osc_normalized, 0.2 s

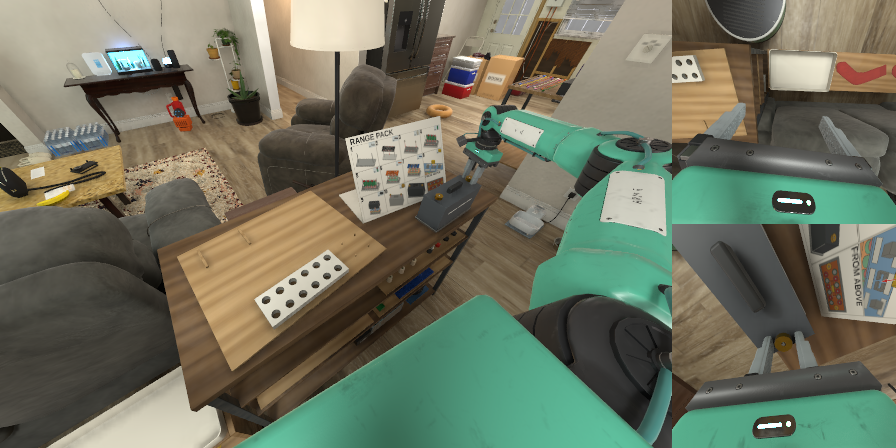R 528 -794 131, 0 1 -100, 98 -19 0, 32. L 405 348 367, 0 0 -100, 0 100 0, 110. Base. Head -28 45. Camera 126 -39 602, 63 -33 -71, -46 -89 0

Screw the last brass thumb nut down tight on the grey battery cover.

[0.004, 0.003, -0.001, 0.002, 0.004, 0.672, 0.41, 0.000, 0.000, 0.000, 0.000, 0.000, 0.000, -1.00, 0.000, 0.000, 0.000, 0.000, 0.000]
